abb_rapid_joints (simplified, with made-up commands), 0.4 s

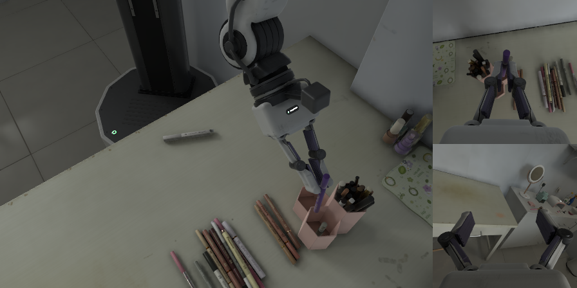R joints 134 48 131 -54 63 131, 564 -302 342, 91 41 -7, 40 -81 43, 96. L joints 116 24 98 -146 -43 150, 653 511 178, 59 53 -61, 60 -80 -11, 8. Torso joints 711. Camera 894 414 607, -55 -11 -83, -16 99 -3
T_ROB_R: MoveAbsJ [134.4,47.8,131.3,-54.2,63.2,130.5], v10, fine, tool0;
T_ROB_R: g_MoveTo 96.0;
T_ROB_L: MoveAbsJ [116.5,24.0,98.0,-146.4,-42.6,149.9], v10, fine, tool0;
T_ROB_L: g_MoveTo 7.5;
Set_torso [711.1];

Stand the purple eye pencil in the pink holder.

T_ROB_R: MoveAbsJ [134.4,47.9,131.3,-54.2,63.3,130.4], v10, fine, tool0;
T_ROB_L: MoveAbsJ [107.7,22.7,90.3,-149.4,-40.9,154.6], v150, fine, tool0;
T_ROB_L: g_MoveTo 0.3;
